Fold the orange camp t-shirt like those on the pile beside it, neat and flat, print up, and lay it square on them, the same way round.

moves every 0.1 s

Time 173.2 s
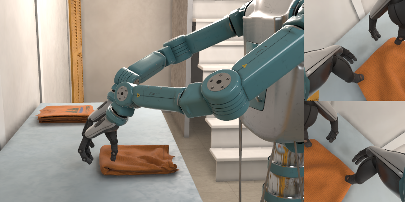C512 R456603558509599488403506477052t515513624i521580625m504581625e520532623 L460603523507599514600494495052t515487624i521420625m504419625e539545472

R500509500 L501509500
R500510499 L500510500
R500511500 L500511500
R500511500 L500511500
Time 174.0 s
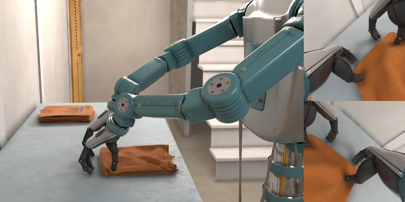C512 R456610558509599488403506477052t515513624i521580625m504581625e522536619 L460611523507599514600494495052t515487624i521420625m504419625e540547475

hold
L500502500
hold
R500501500
hold
Rt500500501
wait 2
R501502500t500502500i500499500 L501502500t500498500i500501500m500501500
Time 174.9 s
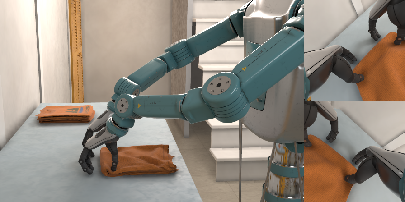C512 R456611557509599488403506477052t515513625i521580625m504581625e522536619 L460611524507599514600494495052t515487624i521420625m504419625e540547475

R502502501t500506499i500497500m500498500 L502502500t500494500i500504500m500502500
R502502501t500504500m500496500 L503502499t500499500i500501500m500501500
R502501500t500504500i500497500m500498500 L503502499t501495500i500503500m500502500
R502501500500500499500t500501500m500498500 L502502499500500499500t500499500i500502500m500502500
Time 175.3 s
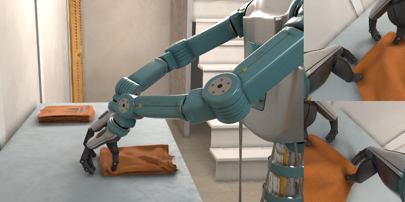C512 R456611558509599488403506477046t515516625i521577625m504578625e522536620 L461611523507599514600494495047t515484624i521422625m504421625e540547474

R502502501t500502500 L502502500t500499500m500501500
R502502501t501506499i500496499m500497499 L502502500t500495499i500504499m500502499
Rt500504500i500495500m500495500 L503502500t500496500i500505500m500505500
R502501501501500499500t500504500m500495500 L503502499500500499500t500496500
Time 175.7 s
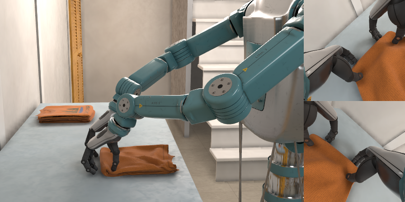C512 R457611558510599488403507477039t515520624i521573625m504575625e522536620 L461611523508599514600493495040t515480624i521427625m504424625e540547474

R502501501t500503500i500497500m500496500 L502502500i500504500m500504500
Rt500499500i500501500m499500500 L502502500500500499500t500497500i500503500m500505500
R502502501500501499500t500505499i500497499m500499499 Lt500499500i500501500m500501500
R502501501t501510498i500494499m500497499 L502502499500500499500t501495500i500504500m500501500
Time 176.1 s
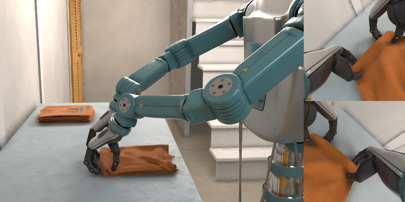C512 R458611558512599489403509478034t515523624i521572625m504572625e522536621 L462611523509599514599491494033t515477624i521430625m504429625e540547473

R502501501500500499500t501512498i500492499m500496499 L503502499499500498500t500497500i500504500m500504500
R502501501500500499500t501510498i500494499m500496500
R502501501500500498500t500508499i500495500m500496500 L502501500500500499500t500497500i500504500m500505500
R501501500501500498500t500506499i500496500 L502501500500500499500m500505500
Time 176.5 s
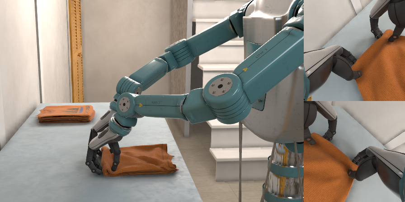C512 R459611558514598489403511478018t516533622i521564624m504568624e522536621 L463611523511598513599489494025t515474624i521434625m504433625e540547473

R501501500t500506499i500496499m500497499 L503502500500500498500i500504500m500505500
R502501500500500498500t500506499i500495499m500496500 L503502500500500498500t500497500
R502501501500500498500 L502501500500500498500i500504500m500504500
R501501501501500498500t500505499i499496499m500497500 L502501500500500498500t500498501
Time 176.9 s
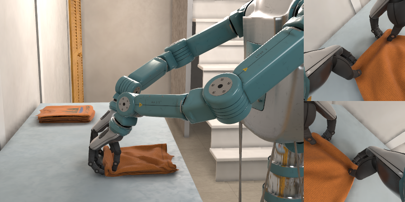C512 R460611558516598489403513478011t516537622i521561624m504564624e522536621 L464611523514598513599487494018t515471624i521438626m504438625e540547473

R502501500501500498500t500505499i499495499m500496499 L502502499500500498500t500497501i500504500m500504500
R502501500500500498500 L502501499500500498500t500496501
R502501501500500498500t500505498i500495499 L502501500500500497500t499495500
R501501501t500506499i500495499m500497500 L502502500t500494498i499506498m500503499
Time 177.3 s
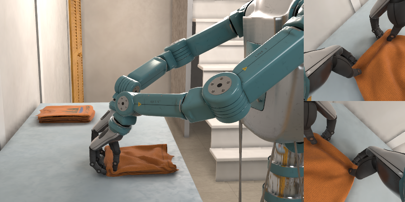C512 R461611558519598490404516478008t516537622i521559624m504562624e521536620 L465611523517598513598484494014t516468625i521439626m504440626e540546474

Ri500495499 Lt500489496i499510497m501505498
Ri500495499 Lt501487496i499511497m501506498
Rt500507498i500494498m500497499
Ri500493498m500496499 Lt500488496i500508497
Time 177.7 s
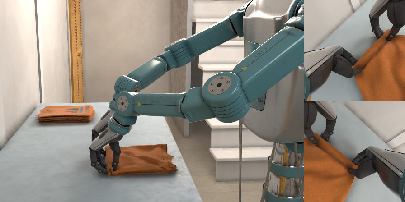C512 R461611559519598490404517478006t516538623i521559624m504560625e521535620 L465611523518597513598483494006t516465624i521444625m505444625e540546474

Li500508497
Lm500504499
Rt500508497
Ri499493498
Rm501497499
Li499508497
hold
Rm500497499
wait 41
R501495500 L501495499
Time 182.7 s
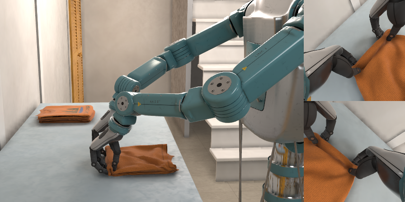C512 R461611559519598490404517478006t516538623i521558625m504559625e521535620 L465611523518597513598483494005t516465624i521445625m504444625e540546474

R502488500 L501489499
R502483501 L501483499499499501500
R502480501e496488509 L501480500
R501478500500500501500 L501478500500500501500
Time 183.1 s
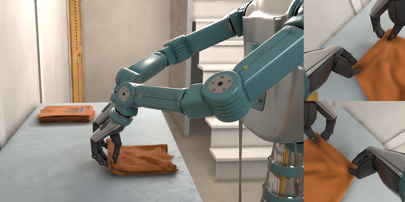C512 R462603559519598490404516478005t516538623i521558625m504559625e521532624 L466603523517598513599484495005t516464624i521445625m504444625e539545471

R501477500m500497499 L500476500e496491490
R501475500 L500475500m500503498
R500473500500500501500 L500474499500500501500
R500472500 L500472500500500502500
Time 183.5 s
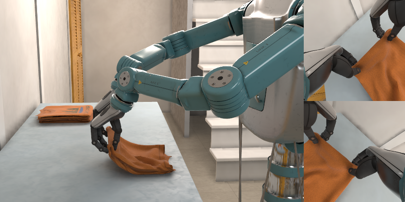C512 R462593559517598490404514478005t516538623i521558625m504559625e519528627 L466593523515598513599485495005t516464624i521445625m504444625e538542467

R499472500500500502500 L498471499500500502500
R498471500499500503500 L497471500500500502500
R497470500499500503500e497485507 L496471500500500503500
R496470500499500503500e497484506 L495469500500500503500
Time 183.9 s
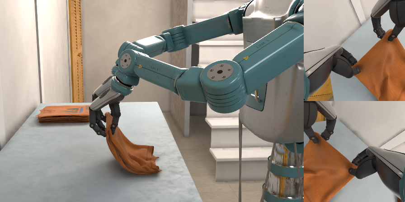C512 R461580559513599489403510478005t516538623i521558625m504559625e518523631 L464580523511599513599489495005t516464623i521445625m504444625e537538465

R495470499499499503500 L495470499500500503500
R494470500499500503500 L494470499500500504500
R494470500499500504500 L494471499501500504500
R493472499499500504500 L493471499501500504500
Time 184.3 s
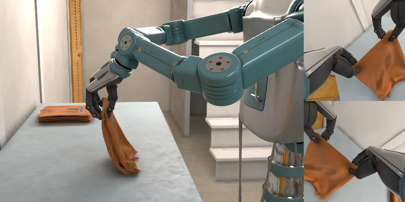C512 R458568558507599487403504477005t516538623i521558625m504559625e518517632 L462568523506599514600495495005t516464623i521445625m504444625e535534464

R493473499500500503500 L492473499500500503500
R491474499499500503500 L490474499500500503500e493485500
R489474499499500503500 L489475499500500503500
R488476499499500503500 L487476499500500504500
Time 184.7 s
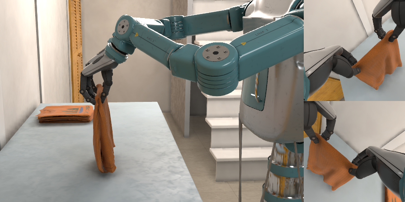C512 R454557558503599486403500478005t516538623i521558625m504559625e517513632 L457557522501599514600500495005t516464623i521445625m504444625e532528464

R487477499499500503500 L487477499500500503500
R486479499500500503500e497488495 L486479498500500503500
R487480499500500503500e497488495 L486480499500500503500
R487483499499500503500e497490495 L487482499500500503500
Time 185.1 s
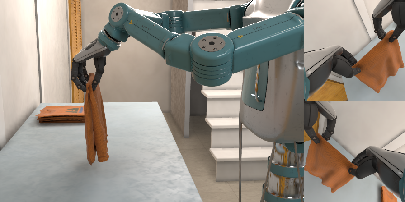C512 R448548557499599486403496477005t516538623i521558625m504559625e515508630 L451548522497599514600504495005t516464623i521445625m504444625e529523466

R488484499499500503500 L488484498500500503500
R489486499 L489486499500500503500
R490488499500500502500 L491488499
R494493500 L494493499
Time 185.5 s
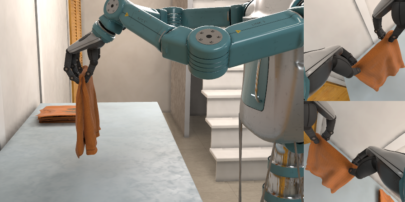C512 R444543557496599485403493477005t516538623i521558625m504559625e514505628 L447543521494599514600507495005t516464623i521445625m504444625e527520468

L497497500500500501500
L500500500
R500500500
hold
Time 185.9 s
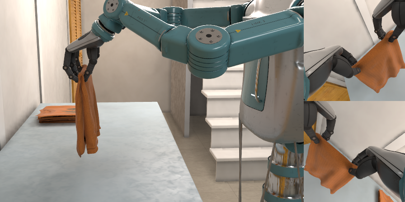C512 R444542557496599485403493477005t516538623i521558625m504559625e514505628 L447542522493599514600507495005t516464623i521445625m504444625e527520468

hold
hold
hold
hold
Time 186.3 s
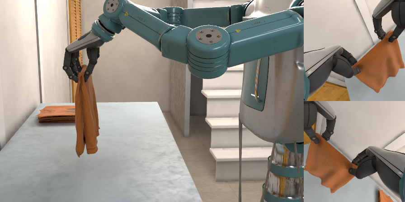C512 R444542557496599485403493477005t516538623i521558625m504559625e514505628 L447543522493599514600507495005t516464623i521445625m504444625e527520468

hold
hold
hold
hold
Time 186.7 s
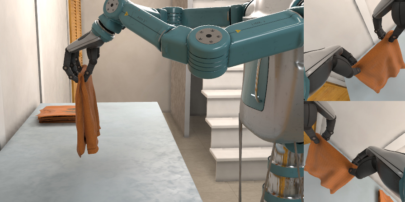C512 R444543557496599485403493477005t516538623i521558625m504559625e514505628 L447543521493599514600507495005t516464623i521445625m504444625e527520468

hold
hold
hold
hold
hold
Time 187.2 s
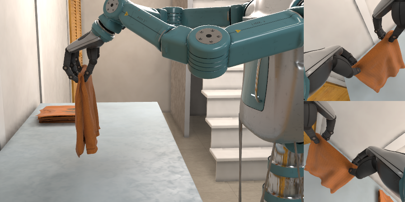C512 R444543557496599485403493477005t516538623i521558625m504559625e514505628 L447543521493599514600507495005t516464623i521445625m504444625e527520468

R498498500499500501500 L497498500
R495495500499500502500 L495495499501500502500
R493493500499500502500 L493493499
R492491499500500503500 L493492499500500503500
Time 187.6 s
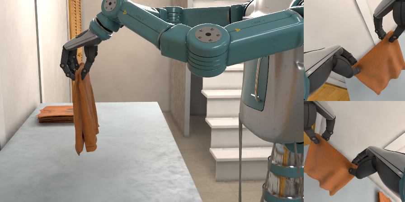C512 R441540557494599484403490478005t516538623i521558625m504559625e514505627 L444541521491599514599509495005t516464623i521445625m504444625e527519469

R492491499500500503500 L492491500500500503500
R492492500499500503500 L492491499500500503500
R492493500499500502500 L493492499500500503500
R494494499500500502500 L494494499
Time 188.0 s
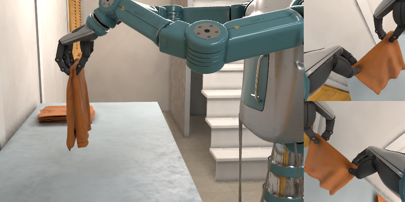C512 R438537557490598483403487478005t516538623i521558625m504559625e514504626 L441537521487598514599514495005t516464623i521445625m504444625e526517470

R497496499
R499499500500500501500
L500500500500500501500
hold
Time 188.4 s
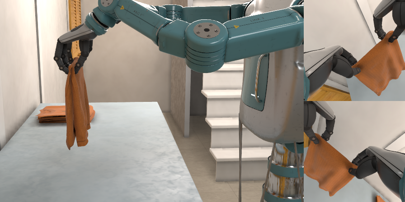C512 R437537557489598484404485478005t516538623i521558625m504559625e514503625 L441537521486598514599514495005t516464623i521445625m504444625e526517470

L500500500
B501499500
B502495500
B503488500
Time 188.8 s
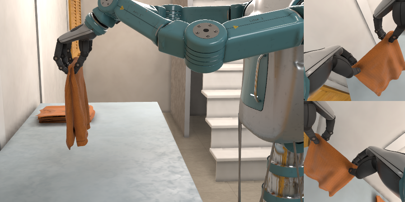C512 R437537558489598484404485478005t516538623i521558625m504559625e513503626 L440537522486598514599515495005t516464623i521445625m504444625e526517471

B504481500
B506473500
B507466500
B509459500
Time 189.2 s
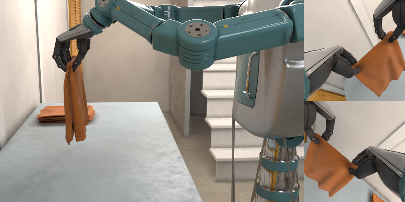C512 R433537570489598484404485478005t516538623i521558625m504559625e510503637 L436537535486598514599515495005t516464623i521445625m504444625e522517482

B510454500
B511449501
B513444501
B514440500
